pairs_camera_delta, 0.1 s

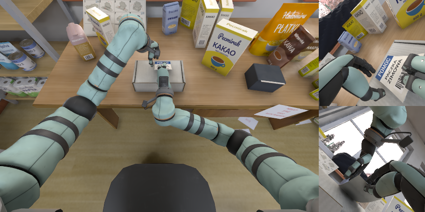R 12 -155 501, 5 -56 83, 0 -83 -56, 0, tips 13 35 104, 18 44 104, 4 44 105. L -24 -208 539, 5 47 88, -36 83 -43, 40, tips 13 -13 104, 18 -66 105, 3 -66 105. Base. Head 0 48. Camera 1249, 0 -47 -88

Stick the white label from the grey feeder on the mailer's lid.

R: position x=+0 y=+10 z=+11 thumb thumb_x=+1 thumb_y=+9 thumb_z=-3 index index_x=-1 index_y=-7 index_z=-3 middle middle_x=+0 middle_y=-4 middle_z=-2 | L: position x=+31 y=+5 z=+10 rotation rx=+0.5 ry=-0.2 rz=-0.4 grip=+1 thumb thumb_x=+0 thumb_y=+0 thumb_z=+0 index index_x=+0 index_y=+0 index_z=+0 middle middle_x=+0 middle_y=+1 middle_z=+0 | base forward=+0 left=+0 turn_left=+0.0
